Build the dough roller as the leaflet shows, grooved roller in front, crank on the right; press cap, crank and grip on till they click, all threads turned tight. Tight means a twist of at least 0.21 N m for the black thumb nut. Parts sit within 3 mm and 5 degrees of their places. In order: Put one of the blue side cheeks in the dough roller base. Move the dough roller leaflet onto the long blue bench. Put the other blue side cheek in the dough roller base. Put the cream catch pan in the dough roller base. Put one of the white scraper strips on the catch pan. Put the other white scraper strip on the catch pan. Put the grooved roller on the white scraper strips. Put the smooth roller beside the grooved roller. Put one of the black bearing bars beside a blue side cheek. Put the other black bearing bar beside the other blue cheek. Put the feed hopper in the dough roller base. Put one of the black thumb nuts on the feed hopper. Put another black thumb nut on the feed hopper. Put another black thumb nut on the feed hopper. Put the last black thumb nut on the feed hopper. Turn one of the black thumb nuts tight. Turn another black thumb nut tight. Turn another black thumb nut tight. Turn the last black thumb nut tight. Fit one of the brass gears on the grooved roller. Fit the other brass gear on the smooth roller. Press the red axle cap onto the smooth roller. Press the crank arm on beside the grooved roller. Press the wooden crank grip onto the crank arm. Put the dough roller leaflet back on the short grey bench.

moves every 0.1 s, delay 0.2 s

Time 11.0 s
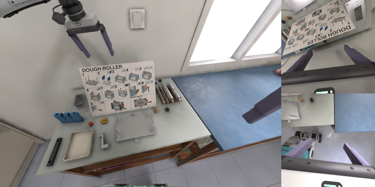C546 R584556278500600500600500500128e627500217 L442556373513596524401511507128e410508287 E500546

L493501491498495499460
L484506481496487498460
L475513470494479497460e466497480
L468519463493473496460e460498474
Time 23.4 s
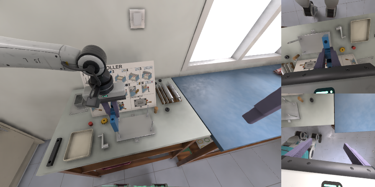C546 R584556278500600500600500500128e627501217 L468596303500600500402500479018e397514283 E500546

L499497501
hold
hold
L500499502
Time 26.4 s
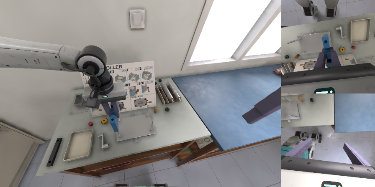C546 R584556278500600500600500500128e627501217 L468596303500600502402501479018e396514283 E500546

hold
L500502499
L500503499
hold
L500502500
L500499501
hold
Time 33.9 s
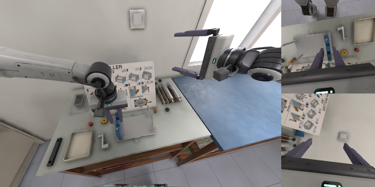C546 R534549350442531576496406535128e630535252 L468607303499600501402500479034e398519285 E500546

R501537476460514506500e491480515
R506532474464513500500e491476513
R512525473470512494500e490475512
R517518474475510491500e490475509
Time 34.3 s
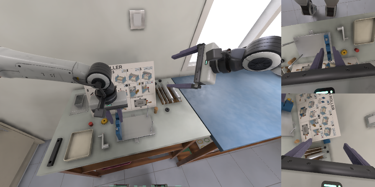C546 R534566341450566556521446582128e626526258 L468607303499600501402500479034e398519285 E500546

R521512475478509489500e490475507
R522506475480509489500e490475505
R522501475483509489500e490475503
R522498475485509489500e490477501
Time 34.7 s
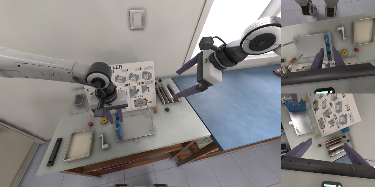C546 R542573330468589533530476592128e622515261 L468607303499600501402500479034e398519285 E500546

R521496476486508490500e491479500
R519493479488507491500e491481499
R517492481490507492500e492483499
R515492483491506493500e493486499
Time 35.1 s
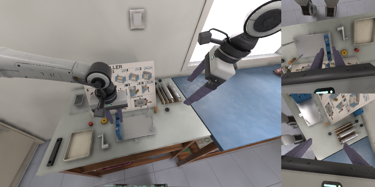C546 R552572319486598515540492591128e618506260 L468607303499600501402500479034e398519285 E500546

R512492486492505494500e494488499
R510493488494504495500e495490498
R507495491496503496500e497493498
R504497495498502498500e498496499
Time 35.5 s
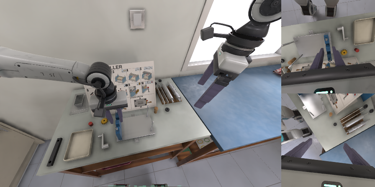C546 R558568312497600503547499588128e616501259 L468607303499600501402500479034e398519285 E500546

R502498498499501499500
hold
hold
L497497500
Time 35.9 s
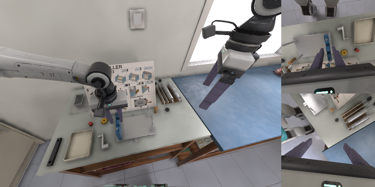C546 R560567310500600500550500587128e615499259 L468607303499600501402500479034e398519285 E500546

L492493500
L481488500
L470484499
L460484498e464496470
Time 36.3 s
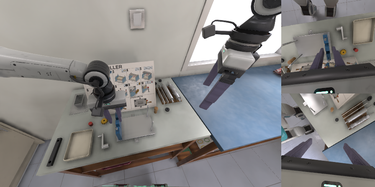C546 R560567310500600500549500587128e615500259 L465605303499600501402500479034e394518282 E500546

L452485498e462499464
L449486498e463504461
L450487498499500500500e468507461
L454488499
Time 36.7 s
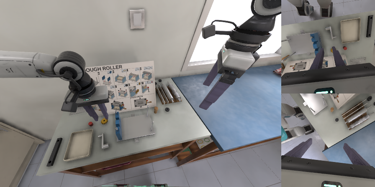C546 R560567310500600500549500587128e615500259 L446598302500600501402500479034e378518267 E500546

L460490499
L473493499
L485496500
L493498501
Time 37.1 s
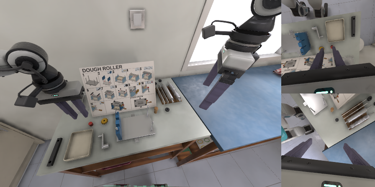C546 R560567310500600500549500587128e616500259 L427593301501600500402501479034e368522253 E500546

hold
hold
hold
B500500503
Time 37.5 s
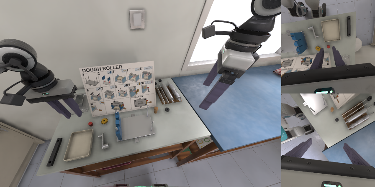C546 R560567310500600500549500587128e615500259 L425592301500600500402500479034e368522252 E500546

B500500513
B500500527
R499500500 L499501499 B500500540
B500500551
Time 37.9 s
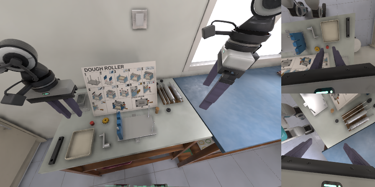C546 R560567310500600500549500587128e615500259 L425592301500600500402500479034e368522252 E500546

R499500500 B500500560
B500500567
B500500571
B500500571
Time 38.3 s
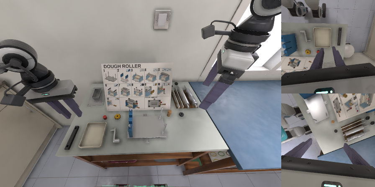C546 R560567310500600500549500587128e615499259 L425592301500600500402500479034e368522252 E500546

L500499499 B500500569
R500500500 B500500565
L500500500 B500500557
B500500547
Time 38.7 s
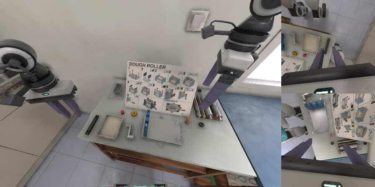C546 R560567310500600500549500587128e615499259 L425592301500600500402500479034e368522251 E500546

B500500535
R501500500 B500500522
L501500501
R502500499
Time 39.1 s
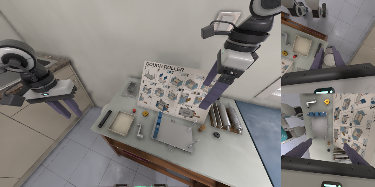C546 R560567310500600500549500587128e615499259 L425592301500600500402500479034e368523251 E500546

hold
R500500500
L500500500
hold
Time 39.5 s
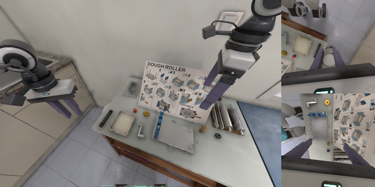C546 R560567310500600500549500587128e615500259 L425592301500600500402500479034e368522252 E500546

hold
R495497498500505502500
R488494495500511504500
R483489490499522507500
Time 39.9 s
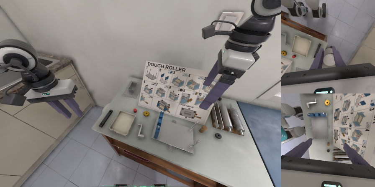C546 R559567309499600500552500585128e615500259 L425592301500600500402500479034e368522252 E500546

R479484485497532510460e505496488
R478480484496536512460e505495485
R479478487494538513460e507501488
R486478498492539513462e508507493
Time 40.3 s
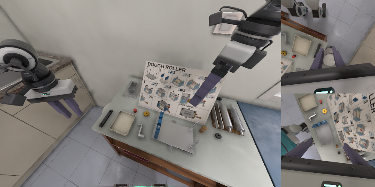C546 R550560304485599501583512555116e617498254 L425592301500600500402500479034e368522252 E500546

R495480509489538513500e507507495
R504486519487537514500e507510498
R510491526486537513500e508515502
R514495529485536513500e506515504
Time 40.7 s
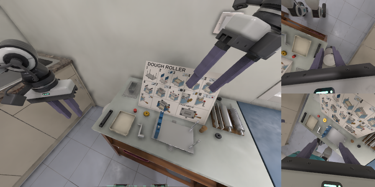C546 R547551307465594500594535497088e620501252 L425592301500600500402500479034e368522252 E500546

R515498530483535513500e504514505
R514499531481534512500e502513508
R512499532480533512500e500513512
R511500532478532512500e498513514
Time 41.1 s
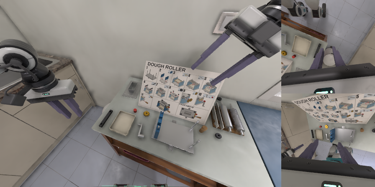C546 R554550320448585500568542440078e622507255 L425592301500600500402500479034e368522252 E500546

R510500532477531513500e496512516
R507499533476530513500e493513520
R505499534474529512500e491518523
R502501534472527512500e488524527
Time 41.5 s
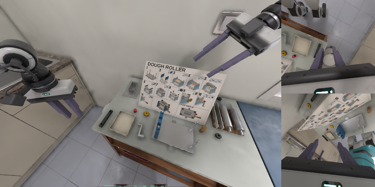C546 R558549335432573500523521405078e620513263 L425592301500600500402500479034e368522252 E500546

R498502534471526513500e485526528
R492505533470525512500e481526529
R487508531471522512500e479525527
R481513527477516510500e479524522
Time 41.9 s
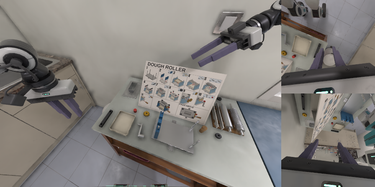C546 R557550350419559499483476404078e612524276 L425592301500600500402500479034e368522252 E500546

R477516521484511506500e482521518
R481514514492506503500e488517511
R487509507498502501500e494512505
R494504503
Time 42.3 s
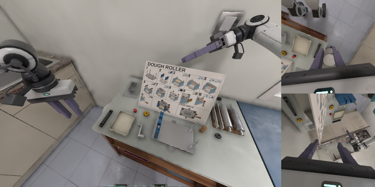C546 R548556359413550500472450418078e604533284 L425592301500600500402500479034e368522252 E500546

hold
hold
hold
R501502500
R502505501
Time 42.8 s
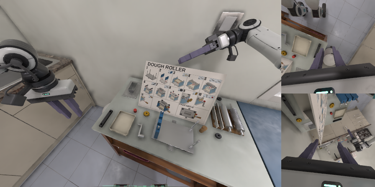C546 R546558360413550500471450418078e603535285 L425592301500600500402500479034e368522252 E500546

R503510503
R503515504500501500500
R503521504
R503524503
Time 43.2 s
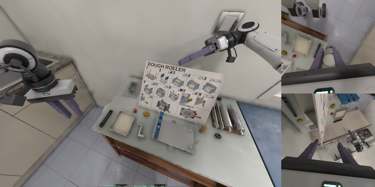C546 R547562361413550501471450419078e603537286 L425592301500600500402500479034e368522252 E500546

R501524501
R500521500
R500514500
R500507500
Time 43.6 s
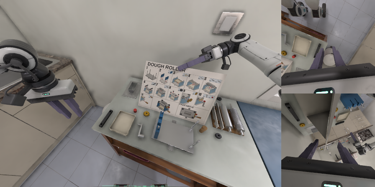C546 R548572361413550501470450419078e602541286 L425592301500600500402500479034e368522252 E500546

R500503500
hold
R501500500501500499460
R500500500500500499460
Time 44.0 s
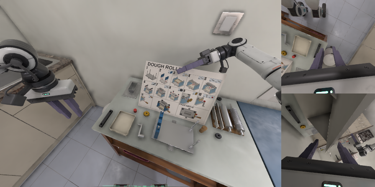C546 R548574361413550501470450419078e602542286 L425592301500600500402500479034e368522252 E500546

R500500500500500500460
R500500500500500500460
R500500500500500500460
R500500500500500500462
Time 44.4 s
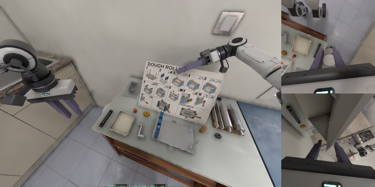C546 R548574361414550501470451418038e603542285 L425592301500600500402500479034e368522252 E500546

hold
R500500500
hold
hold
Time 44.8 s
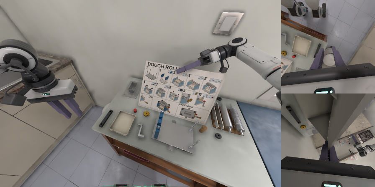C546 R548574361413550501470450419003e602542286 L425592301500600500402500479034e368522252 E500546

R500499500
R500497500
R500495501
R500493500
R500493499
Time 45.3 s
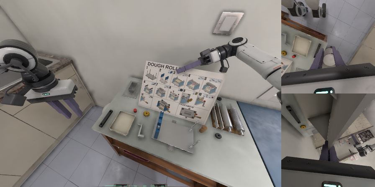C546 R548573362414551502470451418003e603542285 L425592301500600500402500479034e368522252 E500546

R500495500
R500497500
hold
hold
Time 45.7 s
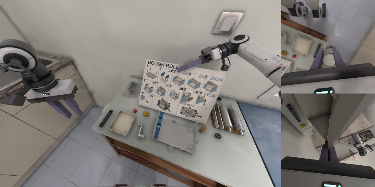C546 R548571361414551501470451418003e603541285 L425592301500600500402500479034e368522252 E500546

R500496499499500501500
R500492499
R500487498499500501500
R500482496499500501500
R502477493499500501500
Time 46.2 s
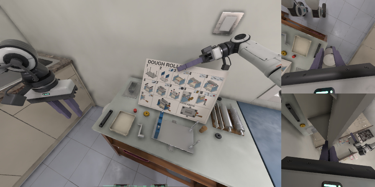C546 R548569361413550501470450419003e603540285 L425592301500600500402500479034e368522252 E500546

R504475491
R507474490499500501500e509487493 Le500501500
R508476489
R507482491
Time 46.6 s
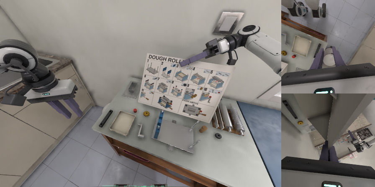C546 R549559358413549501471449419003e606536283 L425592301500600500402500479034e368522252 E500546

R505488494
R502494497
R500498499
hold
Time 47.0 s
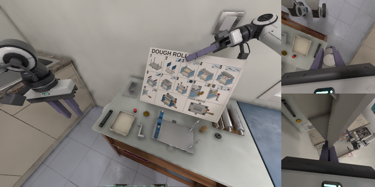C546 R552552355413549501471449419003e609533281 L425592301500600500402500479034e368522252 E500546

hold
B500500499
R500500500499500500500 B500500491
B500500478
R502499499 B500500462
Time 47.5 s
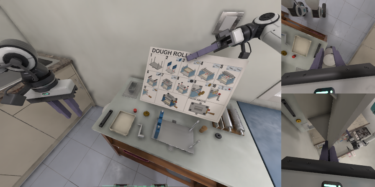C546 R552552355413549501471449419003e609533280 L425592301500600500402500479034e368522253 E500546

L501500500 B500500449
R502499499 B500500440
L501500500 B500500434
B500500432
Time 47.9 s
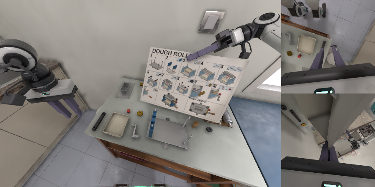C546 R553552355413549500471448420003e611533278 L425592301500600500402500479034e369522255 E500546

B500500434
B500500441
B500500451
L499500500 B500500463
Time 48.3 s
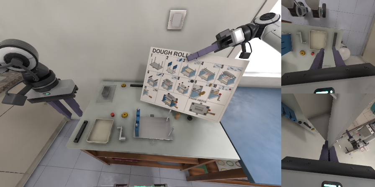C546 R553552355413549501471448420003e611533278 L425592301500600500402500479034e369522255 E500546

B500500478
R498499500 B500500492
L498500499
hold
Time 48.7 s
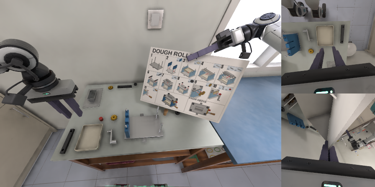C546 R553552355413549500471448419003e609533280 L425592301500600500402500479034e368522252 E500546

hold
hold
R505500499499502500500
R512500499500504500500
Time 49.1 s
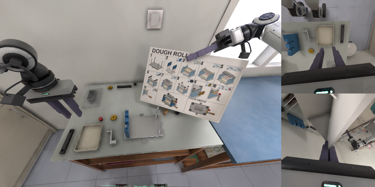C546 R552552355413549500471448419003e609533281 L425592301500600500402500479034e368522252 E500546

R523500498500507500500
R531500497499510501500
R535500497499512501500
R537500497500512500500
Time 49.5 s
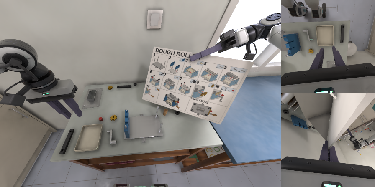C546 R560552354413549508464449422003e616534274 L425592301500600500402500479034e368522252 E500546

R538500497500512500500
R538500497499512500500
R537500497499512500500
R537500497500512501500e512497475
